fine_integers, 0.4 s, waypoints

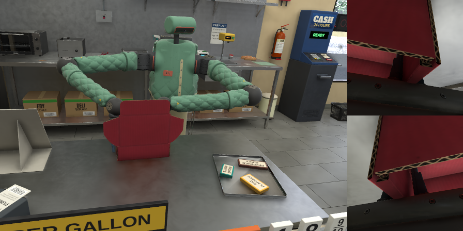R 870 -251 821, 43 11 -90, -25 97 0, 24. L 807 -19 822, 44 12 -89, -26 96 0, 10. Base. Camera 1923 0 1445, -93 1 -38, -2 100 6
87018,-25064,82127,-3395,26613,830,2359,80692,-1869,82175,-3567,26513,835,982,0,0,0

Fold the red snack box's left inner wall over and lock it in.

87154,-25124,81040,-3508,26345,946,2359,80848,-1891,80130,-3480,26334,830,874,7,-16,-13
